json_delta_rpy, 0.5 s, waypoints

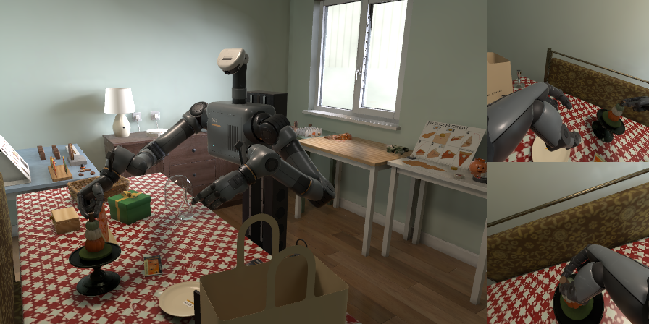R 720 61 242, 27 70 -66, 80 -54 -25, 1, tips 16 34 123, 24 57 124, 6 45 63, -14 42 56. L 489 338 314, 33 -69 -64, -90 -43 0, 30, tips 17 -15 123, 26 -78 125, 6 -44 75, -13 -40 67. Base. Camera 1078 1174 715, -64 -72 -27, -75 67 1

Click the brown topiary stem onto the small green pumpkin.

{"right": {"position": {"x": 0.6, "y": -0.5, "z": -5.8}, "rotation": {"roll": 0.1, "pitch": -0.5, "yaw": 0.0}, "thumb": {"thumb_x": 7.6, "thumb_y": 27.5, "thumb_z": -11.3}, "index": {"index_x": -2.0, "index_y": -24.5, "index_z": -12.6}, "middle": {"middle_x": 0.0, "middle_y": -0.4, "middle_z": 0.3}, "ring": {"ring_x": 0.2, "ring_y": -0.4, "ring_z": 0.3}}, "left": {"position": {"x": -0.2, "y": -0.2, "z": 0.1}, "thumb": {"thumb_x": 0.1, "thumb_y": -0.6, "thumb_z": 0.0}, "index": {"index_x": -0.1, "index_y": 0.0, "index_z": 0.0}, "middle": {"middle_x": 0.0, "middle_y": 0.0, "middle_z": 0.1}, "ring": {"ring_x": -0.1, "ring_y": 0.3, "ring_z": 0.0}}, "base": {"forward": 0.1, "left": 0.0, "turn_left": 0.0}}
